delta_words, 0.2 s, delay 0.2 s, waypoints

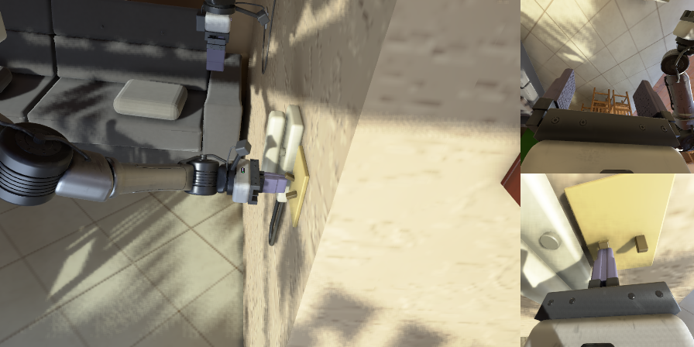R 110 525 657, 100 2 3, 3 0 -100, 0. L -61 341 879, 0 100 0, 3 0 -100, 94. Camera 1773, 7 61 79, 99 -12 0

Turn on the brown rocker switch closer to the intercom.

R right 2 down 20 near 15 tipright 1 L right 1 tipaway 0
